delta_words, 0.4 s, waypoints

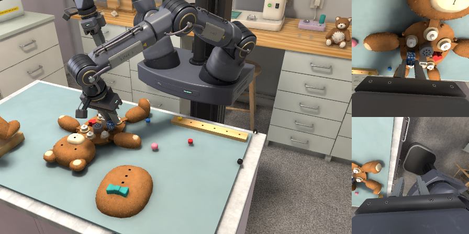R -285 441 1140, 26 97 0, 3 0 100, 33. L -206 556 811, 16 93 34, -91 0 41, 21. Base. Camera 625, 0 56 83, 100 0 0

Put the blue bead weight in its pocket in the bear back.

R right 0 L down 15 near 2 close 21 B500500500
